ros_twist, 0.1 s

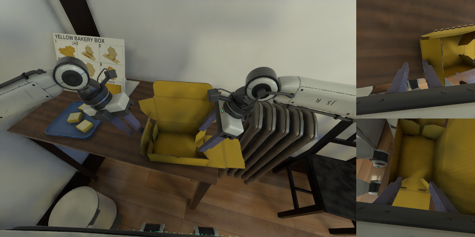R 417 -72 858, 4 37 -93, 100 -5 2, 78. L 427 176 866, 7 -31 -95, -5 -95 31, 40. Base. Head 3 49. Camera 147 5 1267, 66 3 -75, 5 -100 0

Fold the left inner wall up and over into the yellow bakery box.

right_twist: {linear: {x: 0.000, y: 0.000, z: 0.000}, angular: {x: 0.00, y: 0.00, z: 0.00}}
right_gripper: {position: 0.070}
left_twist: {linear: {x: -0.007, y: -0.099, z: 0.015}, angular: {x: 0.00, y: 0.00, z: 0.00}}
left_gripper: {position: 0.040}
cmd_vel: {linear: {x: 0.000, y: 0.000}, angular: {z: 0.00}}
head: {pan: 0.00, tilt: 0.00}
